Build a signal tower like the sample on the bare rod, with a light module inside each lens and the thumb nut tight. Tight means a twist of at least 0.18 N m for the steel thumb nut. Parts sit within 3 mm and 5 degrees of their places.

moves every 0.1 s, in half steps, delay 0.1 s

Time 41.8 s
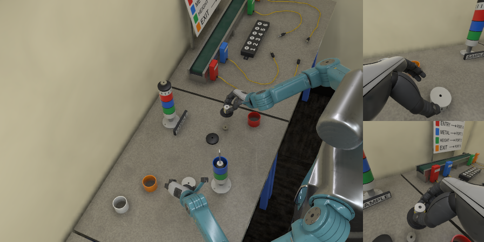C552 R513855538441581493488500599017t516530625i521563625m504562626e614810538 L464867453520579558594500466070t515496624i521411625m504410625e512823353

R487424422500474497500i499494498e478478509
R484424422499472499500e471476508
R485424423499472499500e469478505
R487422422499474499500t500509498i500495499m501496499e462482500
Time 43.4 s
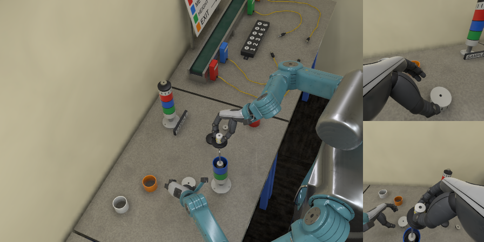C552 R502807465458583463433500575017t515530624i521562625m504561625e571797524 L464867453520579557594500466070t515496624i521411625m504410625e512824353

R500514494m501495498
Ri499494499
hold
hold
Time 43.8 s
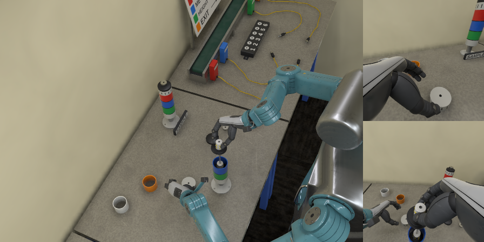C552 R502811463458583462434500575017t515530624i522562625m504562626e570799522 L464867453520579557594500466070t515496624i521411625m504410625e512824353

R499504501504500496500
R499508501507500490500t501509497i500495498m500496498
R500514500506500492500t501507499i500496499
R499520501
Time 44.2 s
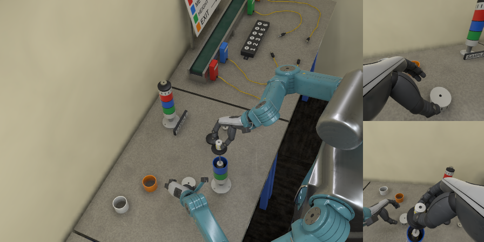C552 R502812463461585465433501575017t515530624i521562625m504562625e569798521 L464867453520579557594500466070t515496624i521411625m504410625e512824353

R499534501t500508498
R500548500m500497499
R500566500e520528503
R500576500e523530504
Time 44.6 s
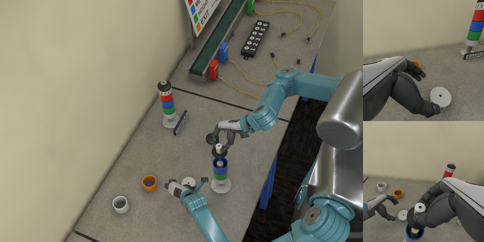C552 R501819463462586466433501575017t516530624i521562625m504561625e571801521 L464867453520579558594500466070t515496624i521411625m504410625e512824353

R501570501
R501556501
R500538500
R500524500t500506499i500497499m500497499
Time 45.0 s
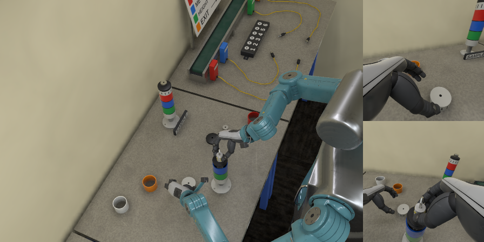C552 R502833463462586465433501575017t515530624i521562625m504562625e575808521 L464867453520579558594500466070t515496624i521411625m504410625e512824353

R500510500t500502500i500499500m500499500
Rt500499500i500501500m500501500
Rt500499500i500502500m500502500
Rt500498500i500502500m500502500
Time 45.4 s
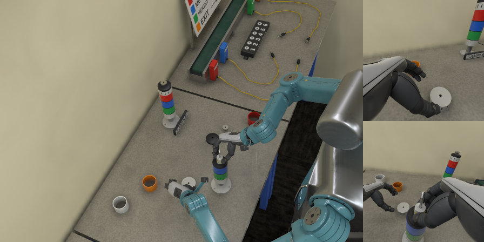C552 R502836463462586465434501575019t515528625i522563626m504562626e576809521 L464867453520579558594500466070t515496624i521411625m504410625e512824353

R500502500t500498500i500503500m500503500
Rt500495500i500506500m500507500
hold
Rt500497500
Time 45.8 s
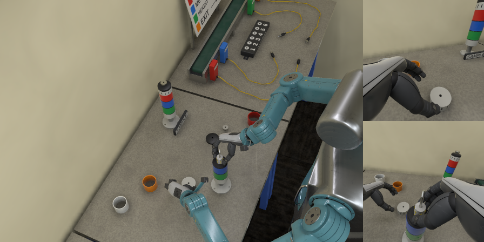C552 R502836463462586465434501575028t515525625i522568626m504568625e576809521 L464867453520579558594500466070t515496624i521411625m504410625e512824353

hold
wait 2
R512488510t500496500i499505500m500504500
R525476523t500490500i499510500m500510500
R542472545500504500500t500485500i500515500m500515500e534482539
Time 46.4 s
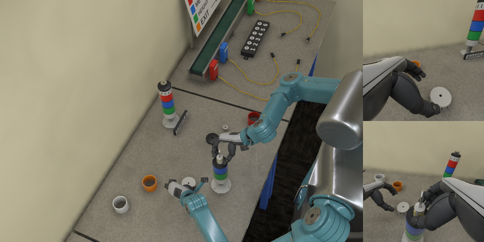C552 R502835464462586465434501575033t515523625i521571626m504571626e577809522 L464867453520579558594500466070t515496624i521411625m504410625e512824353

R555478561500510500500t500485500i500515500m500515500e551482548
R559502574500518500500e566496547
R557530581500526500500e577508541
R557546584500528500500e582510535
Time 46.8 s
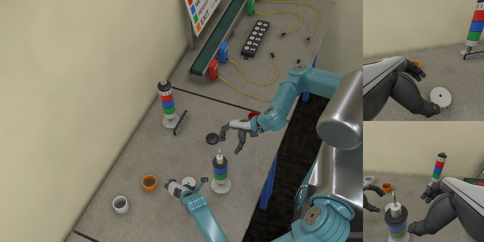C552 R513832476459586468439500579066t515507625i521588626m504588626e587807531 L464867453520579558594500466070t515496624i521411625m504410625e512823353

R557548584501530501500t500499500e584504531
R555546585500530503500
R554544584500530503500
R554546584500530500500
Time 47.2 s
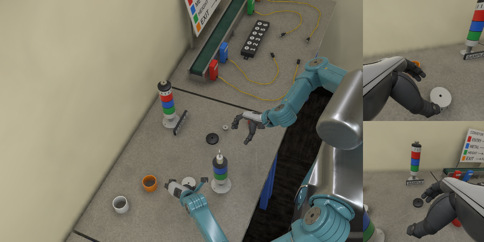C552 R525841494452585478458500591070t515504625i521589626m504589626e605808538 L464867453520579558594500466070t515496624i521411625m504410625e512823353

R554546584500530500500
R555546585500530500500e567480513
R555546585501530501500e560476512
R554546584501530501500e555476509
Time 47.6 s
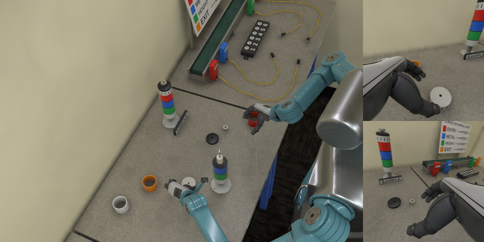C552 R536851513448585488478500598070t515504625i521589626m504589626e622805541 L464867453520579558594500466070t515496624i521411625m504410625e512823353

R553544582500530503500
R551542578499530501500
R546540572500526500500
R536530556500520500500
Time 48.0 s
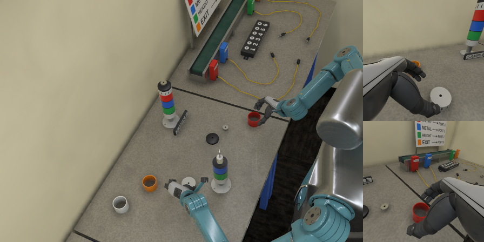C552 R547861531445584500500500600070t515504625i521589626m504589626e632800542 L464867453520579558594500466070t515496624i521411625m504410625e512823353

R524520538501514501500
R512508519
hold
hold
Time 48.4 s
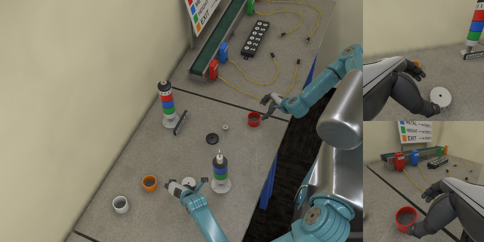C552 R553865540445583506511500599070t515504625i521589626m504589626e636799542 L464867453520579558594500466070t515496624i521411625m504410625e512823353

hold
R492512500
R484526501
R476538501499500499500
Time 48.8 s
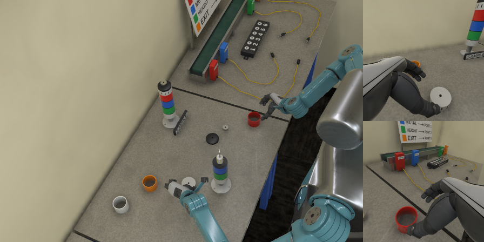C552 R552867540445583506511500599070t515504625i521589626m504589626e636799542 L464867453520579558594500466070t515496624i521411625m504410625e512823353

R472546502
R472548502e469530491
R477544502t500501500i500498500m500497500
R480532502t500504500i500496500m500495500
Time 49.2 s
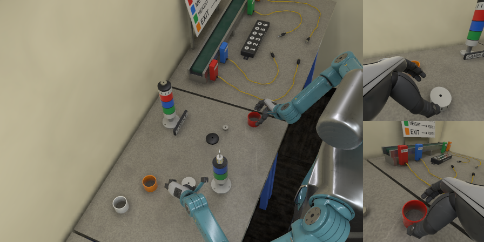C552 R546876540446584506511500599070t515504625i521589626m504589626e630806540 L464867453520579557594500466070t515496624i521411625m504410625e512823353

R487524501
R493512501i500496500m500495500
Rt500503500i500496500m500495500
Rt500503500i500496500m500495500
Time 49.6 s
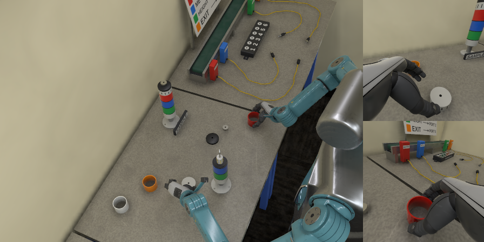C552 R544881541446584506511500599061t515508625i521585626m504583626e627810538 L464867453520579558594500466070t515496624i521411625m504410625e512823353

Rt500503500i500496500m500495500
Rt500504500i500495500m500494500
Rt500499500i500495500m500499500
Ri500495500
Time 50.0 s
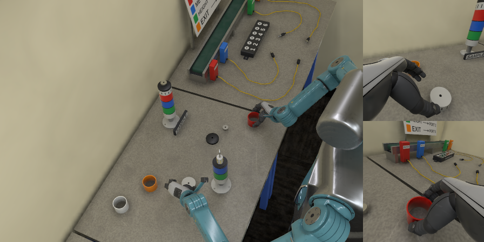C552 R544881541445584506511500599054t515510625i521580626m504578626e627810538 L464867453520579558594500466070t515496624i521411625m504410625e512823353

Rt500502500i500499500m500498500
Rt500508499i500498499m500496499
R500490500t501512499i500496499m500495499
R499472499t501512499i500494499
R496448493500498500500t501512499i500493499m500494498
